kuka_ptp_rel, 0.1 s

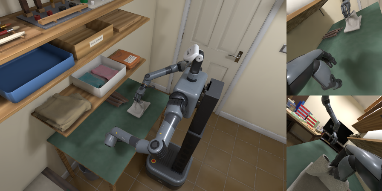R joints 30 54 -54 101 125 -40 -81, 458 -43 121, 2 49 -87, 2 87 49, 0, tips 16 31 123, 23 46 123, 6 47 124, -13 48 121. L joints -19 81 -7 106 105 -41 -52, 419 432 119, -1 -1 -100, -70 72 0, 50, tips 17 -13 124, 27 -80 125, 6 -80 125, -16 -80 121. Torso joints 746. Base. Camera -58 998 1365, 29 -64 -71, -88 -47 7

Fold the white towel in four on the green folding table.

R: PTP_REL {A1 -1.45, A2 -0.37, A3 1.27, A4 -1.71, A5 1.29, A6 -1.65, A7 -2.50}
L: PTP_REL {A1 0.04, A2 -0.12, A3 -0.11, A4 -0.08, A5 -0.06, A6 0.03, A7 -0.09}
L: GRIP(50.3)
SET_torso({t1 1.0})
